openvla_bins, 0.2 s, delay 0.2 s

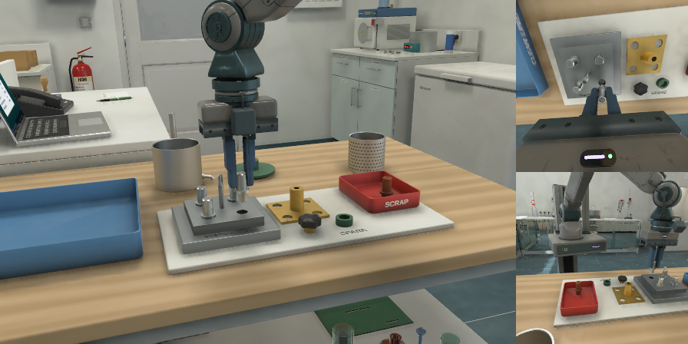R -27 9 721, 4 95 30, 96 -12 25, 15. Base. Camera 333, -3 -95 -31

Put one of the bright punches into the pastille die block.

128 128 129 128 128 128 0 128 128 128
